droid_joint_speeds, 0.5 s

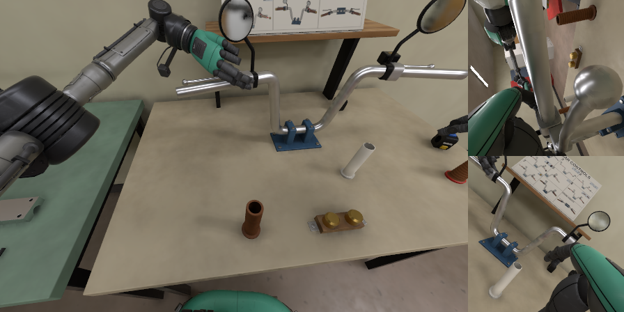R joints 91 128 -82 128 -45 30 135, 403 -416 216, 43 17 -89, 83 32 46, 93, tips 15 -7 125, 24 100 125, 6 101 125, -10 40 66, -21 39 60. L joints 95 17 -62 40 134 -95 -149, 628 11 262, 32 -81 -48, 93 37 -2, 73, tips 19 -6 124, 23 -94 127, 7 -93 125, -10 -43 56, -22 -42 51. Torso joints 192. Base. Head 3 37. Camera 168 4 456, 67 4 -74, 5 -100 -1

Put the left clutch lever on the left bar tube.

[0.00, 0.00, 0.00, 0.00, 0.00, 0.00, 0.00, 0.03, 0.000, 0.000, 0.000, 0.000, 0.000, 0.000, 0.000, 0.000, 0.000, 0.000, 0.000, 0.000, 0.000, 0.000, 0.000, 0.00, 0.00, 0.00, -0.01, 0.00, 0.00, 0.00, 0.00, -0.006, 0.033, 0.000, 0.001, -0.018, -0.004, 0.000, -0.016, 0.000, 0.000, 0.006, 0.016, 0.001, 0.005, 0.012, 0.000, 0.000, 0.000, 0.000, 0.00, 0.00]
